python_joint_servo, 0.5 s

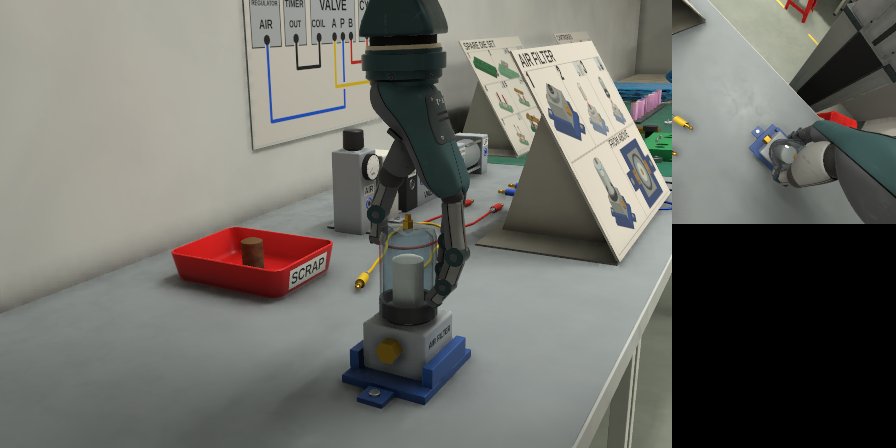R joints -23 75 118 -13 -172, 362 105 125, 58 15 -80, -78 -20 -59, 56, tips 18 49 122, 22 119 118, 3 122 123. Torso joints 980. Camera -24 538 297, 69 -68 -27, -71 -70 -3
arm.servo_j([-0.394, 1.315, 2.065, -0.230, -3.000])
arm.gripper.move(0.056)
arm.move_thumb(0.018, 0.049, 0.122)
arm.move_index(0.022, 0.119, 0.118)
arm.move_middle(0.003, 0.122, 0.123)
torso.move(0.980)

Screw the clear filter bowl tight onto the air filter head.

arm.servo_j([-0.394, 1.315, 2.064, -0.236, -2.935])
arm.gripper.move(0.041)
arm.move_thumb(0.020, 0.077, 0.105)
arm.move_index(0.021, 0.106, 0.124)
arm.move_middle(0.005, 0.102, 0.128)
